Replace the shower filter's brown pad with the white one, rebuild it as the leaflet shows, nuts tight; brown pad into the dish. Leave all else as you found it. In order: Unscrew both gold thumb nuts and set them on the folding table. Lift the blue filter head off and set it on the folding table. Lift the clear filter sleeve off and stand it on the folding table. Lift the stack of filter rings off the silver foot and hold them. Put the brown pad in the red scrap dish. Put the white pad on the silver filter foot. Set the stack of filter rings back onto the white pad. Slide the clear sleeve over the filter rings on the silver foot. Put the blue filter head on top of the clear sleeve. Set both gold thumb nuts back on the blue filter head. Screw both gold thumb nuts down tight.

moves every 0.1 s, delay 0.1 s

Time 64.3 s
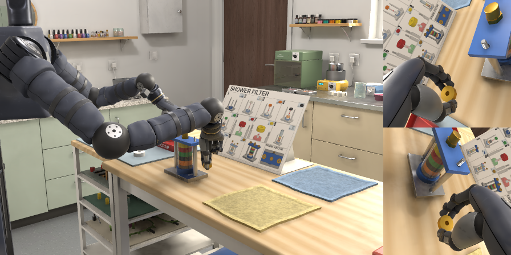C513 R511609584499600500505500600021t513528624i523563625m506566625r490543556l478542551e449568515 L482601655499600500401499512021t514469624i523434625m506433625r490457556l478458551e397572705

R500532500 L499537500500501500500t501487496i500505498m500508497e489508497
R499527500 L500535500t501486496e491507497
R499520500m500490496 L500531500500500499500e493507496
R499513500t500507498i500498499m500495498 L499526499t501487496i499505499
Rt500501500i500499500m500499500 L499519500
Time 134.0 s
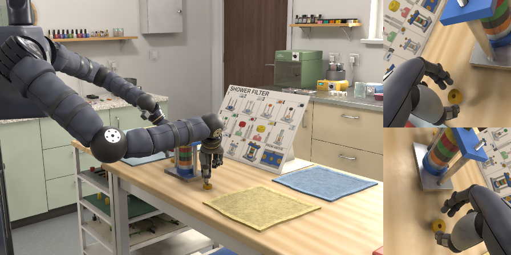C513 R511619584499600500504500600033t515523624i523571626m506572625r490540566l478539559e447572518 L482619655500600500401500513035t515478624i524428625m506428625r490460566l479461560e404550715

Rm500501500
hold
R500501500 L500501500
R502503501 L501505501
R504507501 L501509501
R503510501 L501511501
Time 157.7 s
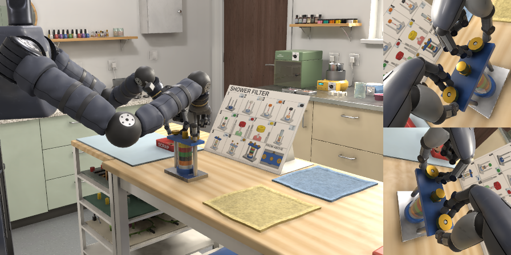C513 R502590607500600499492501600028t515525624i524568625m506568625r491540565l479539558e455564527 L485590629499600499401499483028t515475624i524433625m506431625r491460564l479461558e416572689

R500499500501503500500t500503500i500498500m500499500 L500499499501502500500t502480494i499507498m500509497r500500497l500500497
R500500500500542500500t500511498i499494499m500495499r500501498l500500499e485521477 L500500501501541500500t503479494i499508498m500508497r500500497l501500497
R499500500500556500500t501520494i499490497m500491497r500500497l501500497 L500499501500556500500t503479494m500508498r500500497l501500497
R499499501500556500500t503520493i499489497m499491497 L500499501500557500500r500500497
R500499501500556500500t505521493i499489497m499491497r500500497l501501497 L501499501500557500500t500480494i499508498l500500498
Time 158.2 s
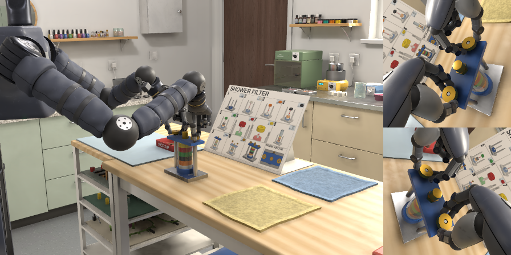C513 R502590607500600499526501596021t513530624i524566625m507566624r490540563l479539557e453566525 L485590629499600500402499518021t516470624i524434625m506434624r490460561l479461555e415571691

R500499501501556500500t504516496i499492498m500493498e488518509 L501499500499556499500t500484495i499507498m499507497r500500498l500500498
R500499501500555499500t501506498i499497499m501498499r500501500l500500501 L501499500498555499500t500494498i500503499m500503499r500499500l501500500e508476513
R500499502500554499500t499499500i499501500m501502500r500500502 L501499501499554500500t500501500i500499500m500499500r500500501l500500501
R500499502500527499500t500498500i500502500m500503500 L501499500499527500500t500502500i500497500m501498500e508498494
R500499501500485500500t501498500i500503500m500503500 L500499500499485500500m500498500r500500501l500500501
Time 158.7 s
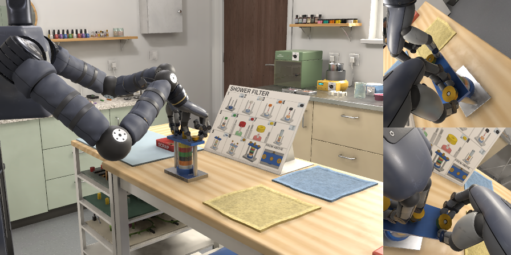C513 R502590607500600501594500533024t511527624i524566625m507566624r490540563l479539557e448574530 L485590629500600501458499591024t517472624i524433625m506433624r491460560l479461555e417560699

R500499499499456500500 L499500500500456500500e485517501
R500499498499446500500 L499500499500447499500m500499500
R500500499500444500500t500501500 L500500499500445499500m500501500
R501500500501444500500t501500500 L501500499500444500500t500501500i500501500m500501500r500500501
R502500500501444500500t502502501i500498501m500498501r500500503l500500503 L501500500500444500500t499499501i500501501m500501501r499500505l500500504
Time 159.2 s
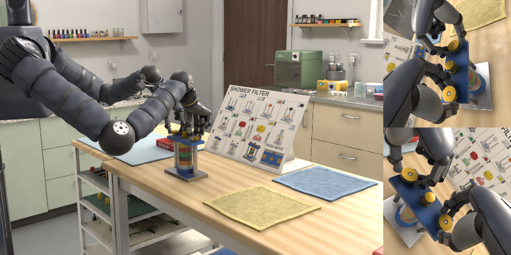C513 R502590607500600499540501591028t513526624i524569625m507568624r490540563l479539557e451569523 L485590629500600500405500532027t516473624i524431625m506432624r491460561l479461555e413568697

R501500500501442501500t502503500i500499500m499500500l500500502 L501500499501442500500i500502501m500502501
R500499500501442501500t502510498i499496499m499497499r500501500l501500500 L500500500501443500500t499500500i500498500m500499500
R500499501501461500500t502518495i499492498m499493498r500500497l501500497 L500500499501461500500t501492498i499502499m500502499r500499500
R500499501501484500500t501522493i499490498m500491497r500500497 L500500499t503483495i499506498m500506497r500500497l500500498
Ri499491497r500500497l501500497 Lt503478493i499509498m500509497r500500497l501500497
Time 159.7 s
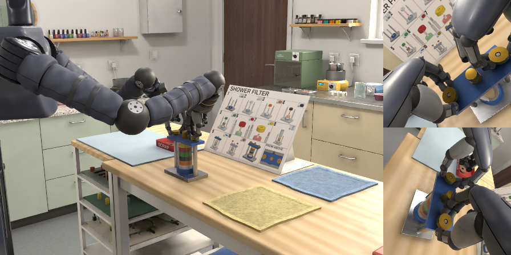C513 R502590607500600501457500590022t517529624i524566625m506566624r490540564l479539557e460557534 L485590629500600499414500449025t514473624i523433625m506433624r490459565l479461559e420575677

Rt500519494m500492497r500500497 Lr500500497
R500499502499503500500l500500498 L501499501501502500500t503479493i499508498m499510497r500500497l501499498
R500499502499521500500i499492498r500500497l500500498 L501499501501521500500l501500498
R500500501499543500500l500500498 L501500501500544501500r500500497l500500498
R499500501500556500500e478529473 L500500501500556501500t502479493l500500498e483486546
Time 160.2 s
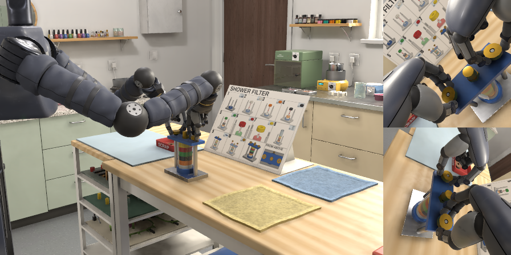C513 R502590607500600499475501597021t516529624i524565625m506566624r490540559l479539554e459558532 L485590629500600500406500467021t515471624i523436624m506435624r490460561l479460555e419575679

R500500501501558499500t500517495i499494499m500493498r500501498l500501498e475533485 L500500501500559500500
R501500501501558500500t501516495i499495499m500494498 L501500501499558500500t499480493m500508497r500499498l500499498
R501500501500557500500t501514496i499496499 L501500501499557500500
R502500501499555500500t501507498i499498499m500497499 L501500501499556500500t499490497i500503499m500504498r500500499
R502500500499554500500t501500500i500500499m500499500r500499501l500499501 L501500501499555500500t501500500i500501500m500501500r500501501l500501501
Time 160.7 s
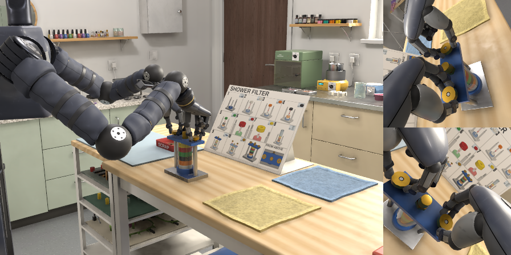C513 R502590607499600500571500570022t515529624i524565625m506566625r490541557l479540551e449572525 L485590629499600501424499565021t516471624i523435624m505435624r490459558l478459552e413566698

R502500500500541499500t500499500i500501500m500501500 L501499501498541500500t500502500i500499500m500499500
R501500500499501499500t500498500i500503500m500503500r500500501 L501499500499501500500t500503500i500498500m500498500e498506497
R500500500499464500500 L500500500500465500500e487516500
R500500498499448500500m500501500 L499500499500448500500
R500500497500444500500e510484484 L500499499500445499500i499500500
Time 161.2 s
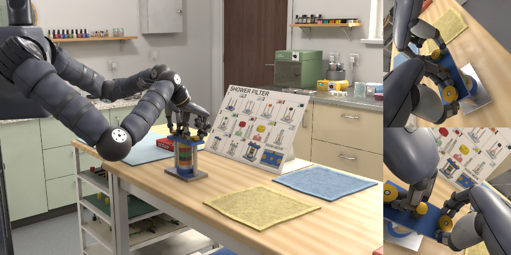C513 R502590608500600500578500563029t515525625i524568625m506569625r491540558l478539552e448574528 L485590629499600501430499572027t517474624i524432625m505432624r490460559l478460553e414564698

R501501499500443500500 L501500499500444499500
R502501500500442500500t500502500i500501501r500500506l501500505 L501500500500442500500t498500501i500499501m501500501r500500506l501501505
R501500500500440501500t500503500r500500508l501500507 L500500500500441500500t498499500m501499500r500500507l501501506
R500499500501440501500t501509498i499498499m500497499r499500505l500500505 L500500499501441500500t499491498i500503499m500503499r500499504l501500504
R500498500501474500500t501517495i499492498m500493498r499501499l500501499 L500500499501475500500t501482495i499508498m500508497r500499499l500499499
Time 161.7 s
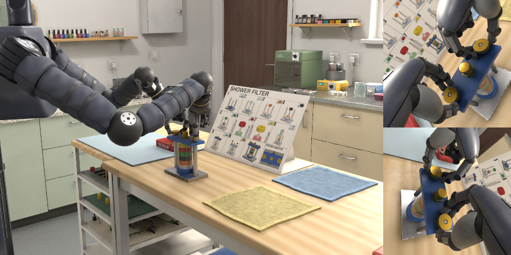C513 R502590607500600499484501599027t515527624i524569625m506568625r491540565l479539558e456563528 L485590629500600499403500475028t515475624i524431625m506432625r490460565l479461558e416573686

R500499500501522500500t502522493i499490497m499490497r500500497 L500500498501523500500t503477493i499510497m500510497r500500497l501500497
R499500500500551500500r500500497 L500500501501551501500r500500497l501500497
R499500501500558500500t500514496i499494499m500494498r500500497l501501498e480524479 L500500501500559500500t503478493i499507498r500500497l501499498
R500500501500557500500t501517495i499493499m500492498l501501498 L501500500500559500500t502480494i499509498m500507498r500500497l500500498
R500500501500557500500t502519494i498492498m500491497r500500497l500501498 L501500500500558500500t501480494l500500498
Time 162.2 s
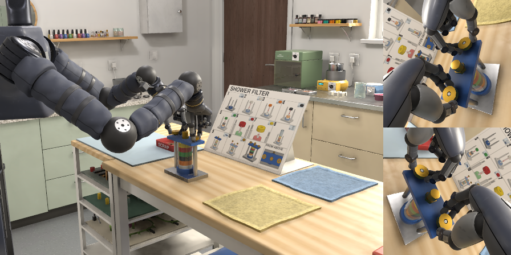C513 R502590607500600500536500593022t515530624i524566625m506566624r490541561l479540555e452567524 L485590629500600501404500528021t515471624i523434624m506436624r490460561l479460555e414571692

R500500501500556500500t501511497i499496499m500495499r500500499 L501500500499557500500t500489497i499505499m500504499r500500499l500500499
R501500501500554500500t500501500i500500499m500499500r500500501l500499501 L500500500499555501500t500499500i500501500m500501500r500500501l500500501
R501500500500544500500t500499500i501502500m500502500l500500501 L500500500499544500500t500502500i500499500m500499500
R501500500499505500500t500498500i500503500m500503500l500500501 L500500499499506500500t500502500i500498500m500499500e500503497
R500500500499466500500 L500500500499467500500
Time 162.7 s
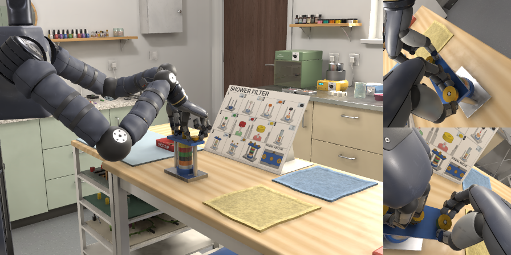C513 R502590607500600501594500533026t514527624i524567624m506567625r490541561l478541555e447575531 L485590629500600501459499591024t515473624i524433625m506434624r491460560l479461555e417562698

R500500499499448500500i500499500m500500499 L499500499500448500500e486517499
R500500498500444500500m500499500 L499499499500445500500i500501499m500500499
R501500499500443500500t500502499m500499500 L501499499500444500500
R502500500500442501500t500501500i500502501m500501501r500500503l501499503e515481508 L502500500500442500500i500499501m500499500r500500503l500500502
R501500500500441501500t500501500r500499505l501498505 L501500500500441499500t500497500i500499501m500500501r499500505l500500505
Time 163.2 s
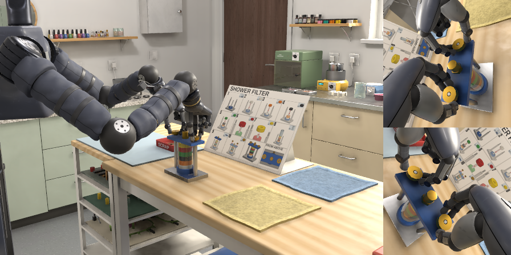C513 R502590607500600499529501596026t515527624i524567625m506568625r490541561l478541555e452567523 L485590629499600500402499520026t515474624i523432624m507433624r491460561l479461555e413570694

R500500500501439501500t501510498i499497499m500497499r500500503l501499503 L500500499501440499500t502487497i500503499m500504499r499499502l500500502
R500499500501469500500t501519495i499492498m500492497r500501498l500500498 L500499498501470500500t503478494i499509498m499509497r500499498l500499498
R500500501501517500500t502522493i499490497m500490496r500500497l501500497 L501499498501518500500t503478493i499508498m499508497r500500497l501500497
R499500501500548500500m500493498r500500497l501500497 L501500500501549500500t504479493i499508498m500508497r500500497l501499498
R498499501500556500500t502520493i498489497m500493498r500500497l501501498 L500499501500557500500m500507498r500500497l501499498
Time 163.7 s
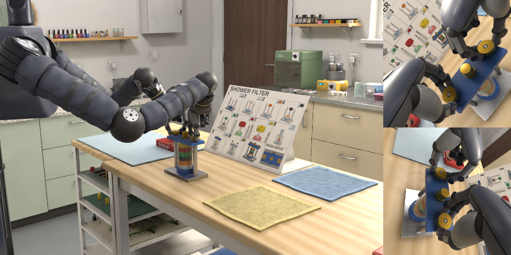C513 R502590607500600500492500600021t515530624i524567625m506565624r490541562l479539556e457561529 L485590629500600500401500483021t513471624i523434624m506436624r490460562l479460556e417575683

R499500502501556500500i498490498l500500498 L501499500500557500500l500500498
R500500502501556500500r500500497l500500498 L501500499500557500500t503480494i499509498r500499497l500500498
R500499501500556500500t503514496i499494498m500495498r500500499l500500499e490518515 L501499499499557500500t502487497i499506499m500505499r500500499
R501500501500556500500t501503499i500499499m500499499r500500501l500500501 L500500500498557500500t501497500i500501500m500501500r500500501l500500501e512477509
R501500501500549500500t500499500i500501500m500501500 L500499500498548500500t500501500i500499500m500499500
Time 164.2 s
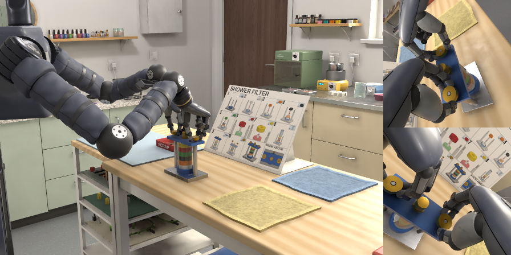C513 R502590607500600500581500559021t514529624i524566625m506565624r490540559l479540553e449571524 L485590629500600501435499576021t514471624i523433625m506436624r490459558l479460553e414565698

R501499501499511500500t500499500i500503500m500503500 L500500500499510500500t500502500i500498500m500498500e502503495
R500500501499470500500 L500500499500470500500t500501499
R500500499499449500500i500501500 L499500499501449500500e485519498
R500500498500444500500i500499500m500499500 L499499499500444500500i500501500
R501500498500443500500m500499500 L501499499500444499500i500502500
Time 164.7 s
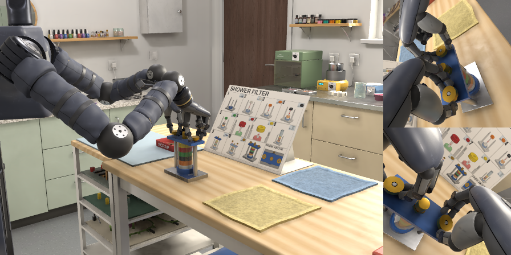C513 R502590607500600500567501575027t514526624i524568625m506568624r490540561l479540555e450571525 L485590629499600500420499560026t514473623i523431625m506433625r490459560l478460554e413566698

R502500499500444500500 L502500501501444499500m500501499
R501500501501443500500t501500500i500502501m500502501r500500506l500499505 L501500501501443499500t501502501i500498500m501499500r500501506l501501505
R500500501501442501500t502507498i499498500m500499500r500500504l500500504 L500499500500442499500t502494500i500501500m500502500r500500505l501501504
R500499500501459501500t502516496i499494499m500495499r500501500l500500501 L500498499501459499500t503484497i499506499m500506499r500499501l500500501
R501499500501503500500t501523493i499490497m500491497r500500497l501501497 L500499499501502500500t503478494i499510498m500510497r500500497l500500497
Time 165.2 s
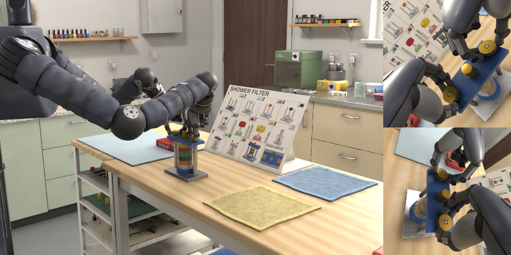C513 R502590607500600500472500596025t517527624i523567625m506567624r490540565l479539559e458560529 L485590629500600499406500465025t515473624i523432625m506433625r490460565l479461558e417575682

R500499501500541500500t500521494 L501500501501539500500r500500497
R499499502499556500500i499491497m500491497r500500497l501501498e478529479 L500500501500556500500t503479493i499509498m500511497r500500497l501499498
R500499502500558500500i498491498l500500498e478530492 L500500501500559500500r500500497l501499498
R501499501501557500500t503520493i498492498r499500497l500500498 L501500501499558500500t501480493i499510497m499511496l501499498
R501499501500556499500t503517495i499494499m499493498r500500498 L501500500499556500500t500485496i499508498m500508497r500500498l500500498
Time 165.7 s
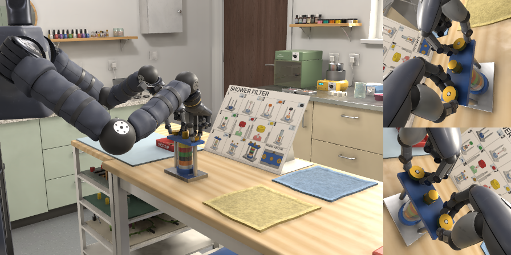C513 R502590607499600500546500589021t515529624i524565624m507566624r491541560l479540554e451568524 L485590629499600501408499538021t516471624i523434625m506435625r491460560l479460554e413571693

R501500501499556499500t501507498i500498499m500497499r500501500l501500500 L500500500499556500500t500494498i500503499m500503499r500499500l500500501
R501499501500556500500t499499500i500500499m500501500r500500502l500500501 L500500500499555500500t500501500i500499500m501499500r500500501e516479502
R501499500500540500500t499498500i500502500m500502500 L501499500498539500500t500502500i500497500m500498500
R501499500499518499500t500499500i500503500m500503500r500500501l500500501 L500499500499518499500t500502500m500497500r500500501
Ri500502500m500502500 Lm500498500
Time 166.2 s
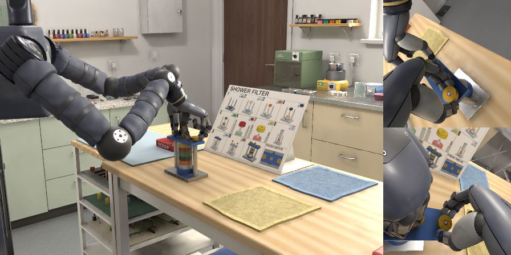C513 R502590607500600501597500524026t514526624i524566624m506568624r490540561l479540555e447575533 L485590629500600500468500595026t516473624i524432625m506433625r491460560l479460554e418561697

Ri500499500m500499500 L500499500500500500500
hold
Ri500499500m500499500 Lm500499500r500500501l500500501
R500501500500484501500 L500501500500484500500t500501500r500500502l500500502e492507503
R500501500500462501500 L499501500500462500500
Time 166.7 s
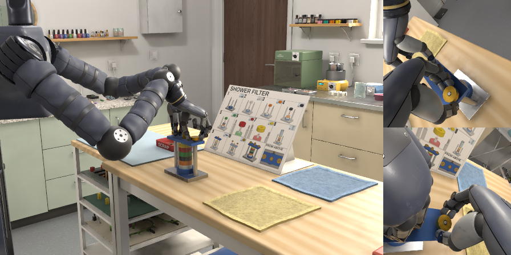C513 R502590608500600500597500525026t515526624i524566624m506567624r491541561l479540555e447575534 L485590629500600500467500595027t516474624i524431625m506432625r491459561l479460555e418561697

R500500498500448500500t500501499 L499500499501448500500l500501501e484516503
R500499498500445500500 L500499499501445500500
R501499499501444500500 L501500499500444500500
R501500500501442500500e513482501 L501500500500443500500t499501500r499500502l500500501
R501500500501441500500t500498501i500503501m500500501r499499505l500499505 L500500500500441500500t499497500i500504500m500504500r499500504l500500503
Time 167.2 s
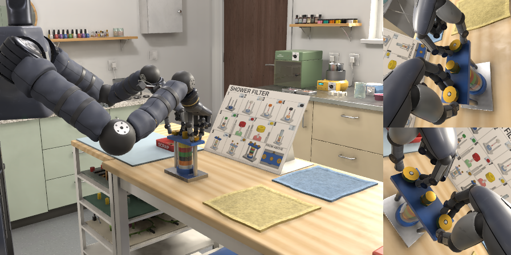C513 R502590607500600499537501593026t515526623i524567624m506568624r491541561l479540555e451568524 L485590629499600500404499529029t516475624i524431625m506431625r491459562l478461557e413568696

R500499500501440501500t500507499i499499500m500497500r499500504l500499504 L500500499501440500500i500501500m500502500r500500503
R500499500501454501500t501516496i499494499m500493498r500501500l501500500 L500500499501454500500t501489498i499504499m500505499r500500499l501500499
R500499500501498501500t502522493i499490497m499490496r500500497 L500500499501498500500t503481495i499507498m500507497r500500497
R500500500500539500500t501519494i499491498r500500497 L500501501502539500500t503479494i499508498m500508497
R499499501500556500500t500519494i499491498m499490497r500500497l500500498 L500500502501555500500t503478493i499508498m500509497r500500497l501500498
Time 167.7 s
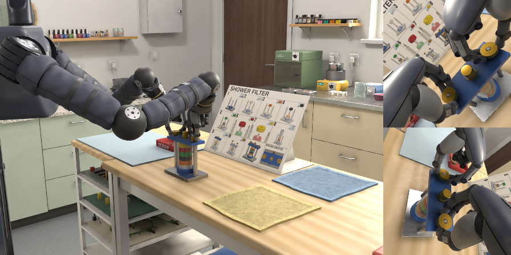C513 R502591607499600499484500599021t516530623i524566625m506566625r490541562l479540556e458560531 L485590629500600499403500475022t516472624i523436624m506435624r490459563l479461557e418574681

R499499501500556500500l500500498 L500500501500557500500t500479493r500500497l501500498
R500500501501555499500r500500497l500500498e485520495 L501500501500557500500i499509498l500500498
R501500501500555499500t502517495i499493498m500491497 L501500501500556500500t499483495i499508498m500508497r500500498l500500498
R501500501500555500500t501507498i499497499m500497499r500501500 L501500501499555500500t500493498i500503499m500503499r500499500l501500500
R501500501500554500500t500499500i500501500m500501500r500500501l500500501 L501500501499555501500t501500500i500499500m500499500r500500501l500500501e515478503
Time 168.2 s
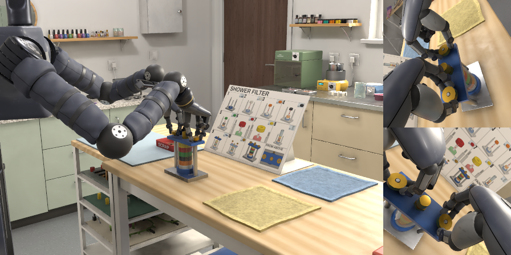C513 R502590607500600500575500566021t514529623i524565625m505566625r490540559l479540554e450571524 L485590629500600501428499569021t516471624i524435625m506434625r490460560l479461554e413566698

R501499500500530499500t500498500i500502500m500503500 L501500501499531500500t500502500i500498500m500498500e509493496
R501500500499488500500i500503500m500503500r500500501 L501500500499488500500t500502500i500498500m500498500l500500501e494511497
R500500499499456500500i500502500 L500500500500457500500
R500500498500445500500 L500499499500446500500
R500499499500444500500 L500499499500444500500i499500500
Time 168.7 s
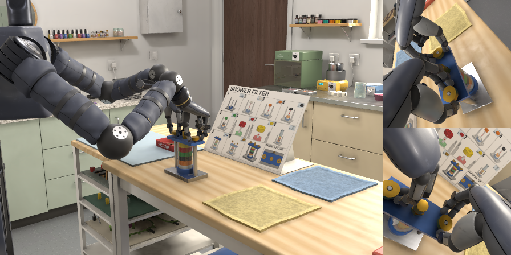C513 R502590607500600500573500568028t515526624i524568625m505569625r490541560l478540555e449572526 L485590629500600501426499567027t517473624i524432625m506432625r490460561l479461556e414565698

R501500500500444500500 L501500499500444499500i499501500
R501500500501444500500t501502501i500499501m501497501r500499506l501499505 L501500500500444499500t498498500i500502500m500502500r500500505l500500504
R500499500501443501500t501501500i499500500m501499500 L501500500500443500500i500499500m500501500
R500499500501444501500t501509498i499497499m501496498r500500502l500500502 L500500499501445501500t500490498i500503499m500504499r500500502l500500501
R500499501501479501500t501516495i499493498m500494497r500500497l500501498 L500500499501480500500t502481495i499507499m500507498r500500497l500500497
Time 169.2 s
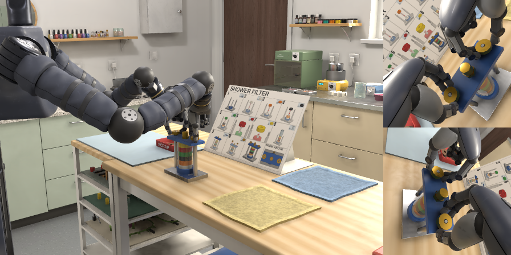C513 R502590607500600499480501598026t515527624i524568625m506568625r490540566l479539559e457561527 L485590629500600499404500471026t514474624i523432625m506433625r490460565l479461559e416574685

R500500501501525500500t502520494i499490498m500491497l501500497 L501501499501525500500t504478493i499509498m500508497l501500497
R499499501500551500500t501519494i499491498m499493498r500500497l501501497e480526475 L500500501501552500500r500500497l501499497
R499499501500557500500t502520494i498490497m499492497r500500497e477531486 L500500500501559500500t503477493i499508498m500507498r500500497l501499498
R500500502500558500500t504520494i498489497m500491497l500500498 L501501500500559501500t502479493l500500498
R500499501501557500500m500491497r500500497l500500498 L501500500499558501500t501479493i499510497r500500497l500500498
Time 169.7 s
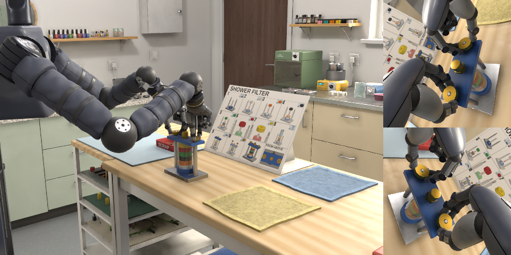C513 R502591607500600499535501594021t513530623i524566625m506565624r491540561l479540555e452567525 L485590629500600501404500527021t515471624i523434625m506436624r491460561l479460555e414571692

R500499501501556499500t502512497i499495499m500495499r500500499l500500499 L501500500499556500500t500489497i500506499m500504499r500500499l500500499
R501500501500555499500t500501500i500499500m499500500r500500501l500500501 L500500500499555500500t500499500i500501500m500501500r500500501l500500501
R501499501499544500500t499499500i500501500m500502500 L500500500499544500500t500501500i500499500m500499500
R501499501499505500500t500498500i500503500m500503500 L500501499499505500500t500503500i499498500m500498500e500505496
R500500501499466500500 L500501500500466500500
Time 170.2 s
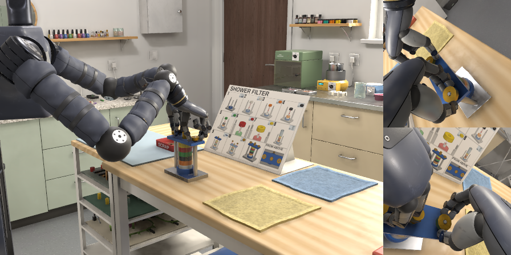C513 R502590607500600501594500533025t512527624i523566625m506566625r491540560l479540555e447575532 L485590629500600500459500591024t515473624i524433625m506434625r491460560l479460555e417562698

R500500498500448500500i500501500m500501500 L499500500500448500500e486518498
R500500498500444500500t500502499 L500499499500444500500i500499500
R501500499500443500500e512482495 L501499499500443500500m500500499
R502500501501442500500t501500500i500501500r500500502l500500502 L501500501500442499500i501500500m500499500r500500503l500500502
R501499501501441501500t502502500i500499500r499500505l500499504 L501500501501440499500t501499500m500501500r499500505l500501505
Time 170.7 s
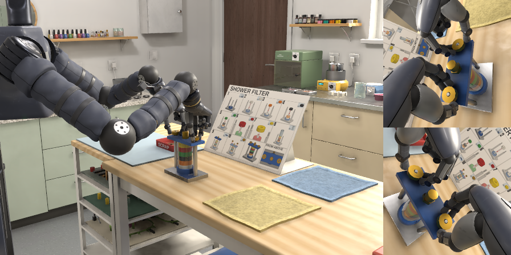C513 R502591607500600499528501596026t513527623i523568625m506568625r491540561l479540555e451568524 L485591629499600500402499520027t515474624i523431625m506432624r491460561l479460555e413570694

R500499500501440500500t503511498i500495499m500495499r499501503l500500502 L501499500501439500500t501491498i500504499m500504499r499500503l500501503
R500498500501469500500t502520495i499491498m500492498r500501499l500501498 L501499499501470500500t502483496i499508499m500508498r500499499l500500499
R500499501501517500500t501521494i499491498m500491497r500500497l501501497 L501499499501518499500t502478494i499510498m499509497r500500497l501499497
R500500501500548500500t500521494i499490498m500491497r500500497 L500499501501548499500i499507498r500500497
R500499502500556500500t500520493m500490496r500500497l501501498 L500500501500556500500t504478493i499508497m500508497r500500497l501499498
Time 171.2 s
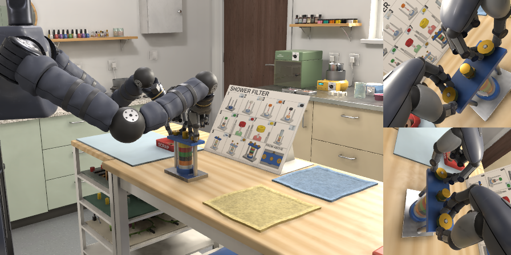C513 R502591607500600500492500600021t516530624i524566625m506566625r490540562l479540555e457562530 L485591629500600500401500483021t514471624i524435625m506436624r490460562l479460556e417575682

R501500502500556500500l500501498e484520488 L501500500500557500500i499510497l500499498
R501500501501556500500t501517494i499493498m500492497r500501497l500500498 L501500500499557500500t502481494m500509497r500500497l500500498
R501500501501556500500t501511497i499496499m500495499r500500499l500500499 L501500500499556500500t501487496i499507498m500506498r500500499l500500499
R501500500500556500500t500503500i500499500m500499500r500500501l500500501 L501500500499556500500t500497500i499501500m500501500r500500501l500500501e512477509
R501499500499549500500t500499500i500501500m500501500 L501499500499548500500t500501500i500499500m500499500
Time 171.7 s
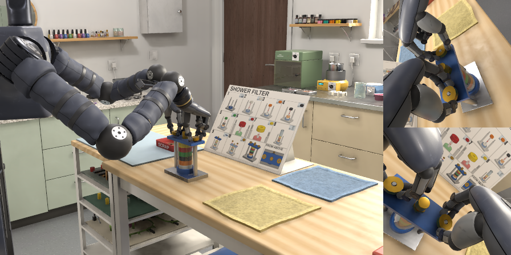C513 R502590607500600501581500559022t515528624i524564625m506566625r490541559l479541553e449572525 L485591629500600501434499576021t515471624i524433625m506435624r490460559l479460553e413566698

R501500500499511500500t501499500i500503500m500503500 L500500500499510500500t500502500i500497500m500497500e501503496
R501500500499470500500t501498500i500504500m500503500 L500500500499470500500
R500500498499449500500 L499500499500449500500e485519497
R500500497500444500500m500500499 L499499499500444499500
R501500498500444500500m500499500 L500500499500444499500i500502500
